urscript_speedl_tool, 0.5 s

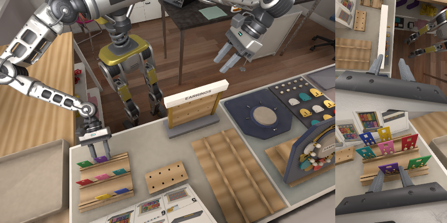R -289 634 193, 22 61 -76, -96 0 -28, 41. L 175 366 438, -49 87 -11, -21 0 98, 45. Base. Camera 1491, -2 83 55, 100 3 0

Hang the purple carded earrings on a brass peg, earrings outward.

speedl(in_tool([0.038, -0.039, -0.057, 0.06, -0.10, 0.00]), a=5) # right
rq_move(164) # right
speedl(in_tool([0.000, 0.000, 0.000, 0.00, 0.00, 0.00]), a=5) # left
rq_move(152) # left
set_base([0.000, 0.000, 0.000])
